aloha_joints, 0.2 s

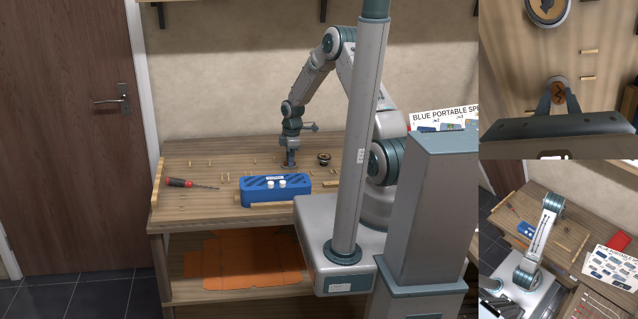R joints -9 51 10 97 -14 33 -64, 574 151 45, 0 1 -100, -100 -1 0, 27. Torso joints 580. Base. Camera -759 424 820, 87 -5 -49, -7 -100 -2
[-0.151, 0.888, 0.180, 1.701, -0.244, 0.574, -1.114, 0.24, 0.580, 0.000, 0.000, 0.000]

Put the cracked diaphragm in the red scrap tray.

[-0.134, 0.845, 0.192, 1.709, -0.239, 0.608, -1.126, 0.00, 0.580, 0.000, 0.000, 0.000]
